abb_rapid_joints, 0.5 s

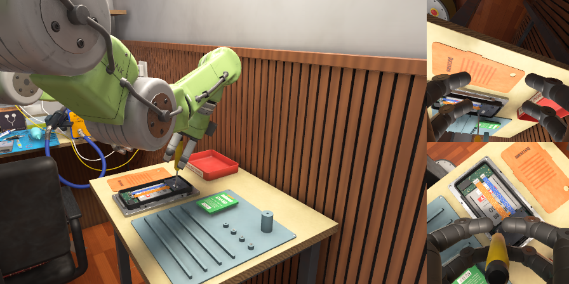R joints -26 43 -8 67 152 140 115, 499 119 916, -31 31 -90, 72 70 0, 8, tips 18 -12 131, 18 12 130, -18 12 130, -18 -12 131. L joints 30 -3 60 40 158 130 -60, 505 324 896, 9 -41 -91, 98 22 0, 60, tips 18 38 139, 18 -38 139, -18 -38 138, -18 38 138. Torso joints 769. Base. Camera 116 -478 1218, 61 72 -34, 76 -65 0
T_ROB_R: MoveAbsJ [-25.7,42.9,-7.7,66.7,152.2,139.7,114.9], vmax, fine, tool0;
T_ROB_R: g_MoveTo 8.1;
T_ROB_R: Set_thumb [18.5,-12.1,131.0];
T_ROB_R: Set_index [18.4,12.0,130.5];
T_ROB_R: Set_middle [-18.4,12.1,130.4];
T_ROB_R: Set_ring [-18.4,-12.4,130.7];
T_ROB_L: MoveAbsJ [29.8,-2.8,59.8,39.7,157.8,129.5,-59.8], vmax, fine, tool0;
T_ROB_L: g_MoveTo 59.8;
T_ROB_L: Set_thumb [18.4,37.7,138.8];
T_ROB_L: Set_index [18.4,-38.0,138.5];
T_ROB_L: Set_middle [-18.4,-38.0,138.4];
T_ROB_L: Set_ring [-18.4,38.0,138.4];
Set_torso [768.7];
Set_base [0.0,0.0,0.0];

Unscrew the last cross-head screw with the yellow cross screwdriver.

T_ROB_R: MoveAbsJ [-25.8,42.9,-8.3,65.8,154.1,136.7,116.4], vmax, fine, tool0;
T_ROB_R: g_MoveTo 8.0;
T_ROB_R: Set_thumb [18.5,-12.0,130.9];
T_ROB_R: Set_index [18.4,11.9,130.5];
T_ROB_R: Set_middle [-18.4,12.7,130.5];
T_ROB_R: Set_ring [-18.4,-12.3,130.7];
T_ROB_L: g_MoveTo 59.6;
T_ROB_L: Set_thumb [18.4,37.7,138.9];
T_ROB_L: Set_index [18.4,-37.9,138.6];
T_ROB_L: Set_middle [-18.4,-37.9,138.5];
T_ROB_L: Set_ring [-18.4,38.0,138.5];
Set_base [0.1,0.0,0.0];
